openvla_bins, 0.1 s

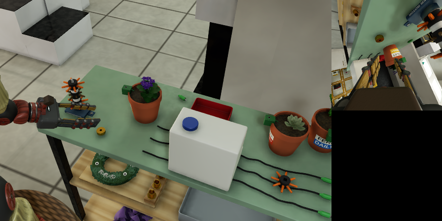R -259 16 1124, 81 5 58, -26 -86 44, 48. Base. Camera 914, 1 -71 -70

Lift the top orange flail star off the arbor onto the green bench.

126 124 124 131 131 141 92 128 128 128
